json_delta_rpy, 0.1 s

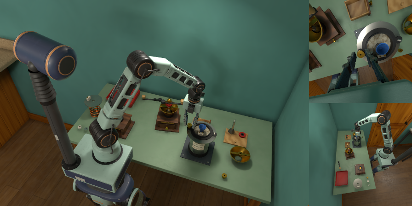R 381 -334 213, 0 1 -100, -7 -100 -1, 35. Base. Camera -604 -461 1274, 69 24 -68, 33 -94 1

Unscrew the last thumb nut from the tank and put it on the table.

{"arm": {"position": {"x": 0.1, "y": -0.4, "z": -0.1}, "rotation": {"roll": -0.5, "pitch": 0.3, "yaw": -11.9}}}
